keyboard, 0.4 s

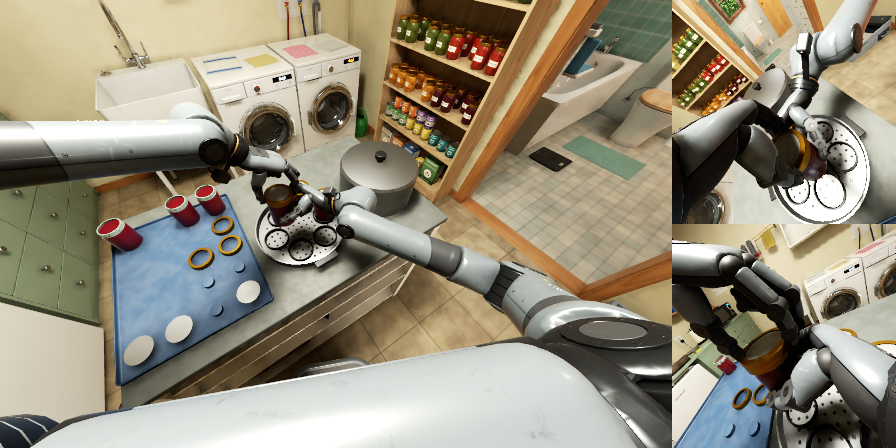R -150 475 398, -86 41 -30, -32 0 95, 59, tips 17 9 124, 27 84 125, 6 86 125, -14 43 56. L -148 412 399, -3 100 -1, -86 -3 -51, 64, tips 18 -6 124, 27 -87 125, 6 -88 125, -14 -43 56. Camera 644, 0 81 59, 100 0 0

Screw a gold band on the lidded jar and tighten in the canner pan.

R> x15 L> a1 f1 s1 k1 e38 x15
